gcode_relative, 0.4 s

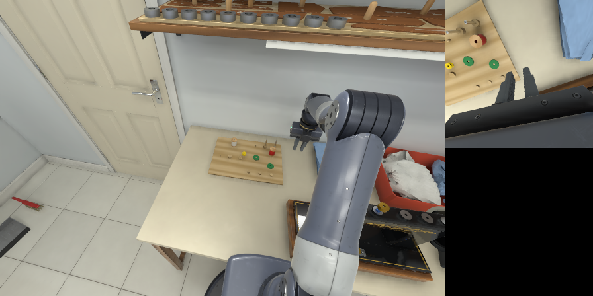R 614 -51 165, -1 -1 -100, -8 -100 1, 18. Base. Camera 19 169 766, 65 13 -75, 20 -98 0

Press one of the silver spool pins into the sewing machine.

G91 G1 X70.7 Y44.4 Z-35.5 A-0.1 B-0.2 C3.9 S18.1
